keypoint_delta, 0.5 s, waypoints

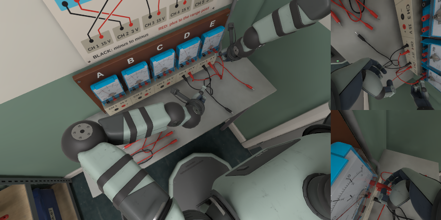R 229 627 519, -63 70 34, 78 54 33, 1, tips 13 29 90, 15 47 92, 5 38 52, -8 36 47. L 144 596 328, 53 6 84, 8 -100 2, 11, tips 14 -23 90, 15 -56 91, 5 -36 63, -9 -34 55. Base. Camera 762, -1 93 38, 100 1 0

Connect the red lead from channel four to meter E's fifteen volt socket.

R486496509511507507505501505t504515492i504485490m500500500r500499501 L499500500500496500499505500t500501501i500500500m500500500r500500500 B500500500
